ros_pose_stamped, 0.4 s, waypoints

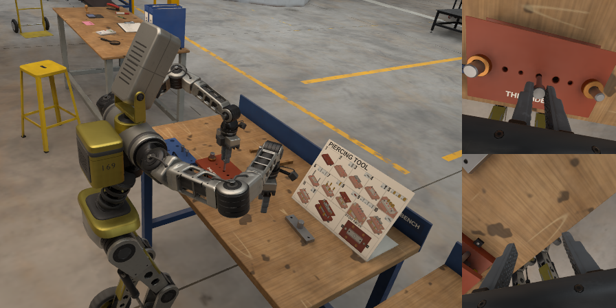R 374 -358 189, 0 0 -100, -50 -86 0, 64. L 439 -22 158, 0 0 -100, -1 -100 0, 16. Base. Camera -392 -1165 1032, 51 69 -51, 83 -55 10
right_pose: {position: {x: 0.3739, y: -0.3580, z: 0.1893}, orientation: {x: -0.965, y: 0.261, z: 0.000, w: 0.001}}
right_gripper: {position: 0.0635}
left_pose: {position: {x: 0.4387, y: -0.0217, z: 0.1583}, orientation: {x: 1.000, y: -0.005, z: -0.002, w: 0.002}}
left_gripper: {position: 0.0164}
base: {forward: 0.0000, left: 0.0000, turn_left: 0.000}

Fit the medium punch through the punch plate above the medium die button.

left_pose: {position: {x: 0.4393, y: -0.0203, z: 0.1483}, orientation: {x: 1.000, y: -0.005, z: -0.008, w: -0.001}}
left_gripper: {position: 0.0001}
base: {forward: 0.0001, left: 0.0000, turn_left: 0.000}
